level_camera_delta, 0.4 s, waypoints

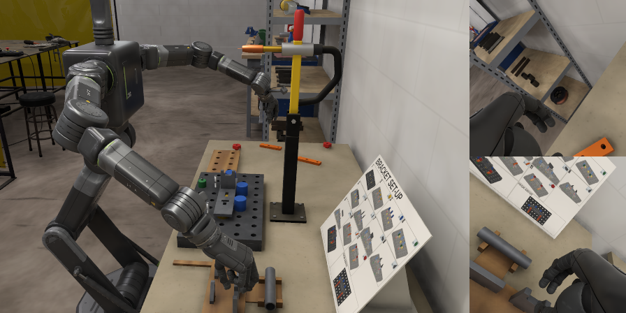R 2 606 708, 0 100 0, 100 0 -8, 20, tips 15 29 124, 23 64 125, 6 64 126, -10 40 66, -21 39 60. L 175 566 1806, 0 100 2, -44 2 -90, 36, tips 15 -21 124, 24 -72 126, 6 -72 125, -10 -40 66, -21 -39 60. Base. Camera 670, 0 39 92, 100 0 0

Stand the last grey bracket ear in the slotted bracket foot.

R501536503501499500501t500500500i500500500m500500500r500500500l500500500 L500500500500500500499t500500501i500500500m500500500r500500500l500500500
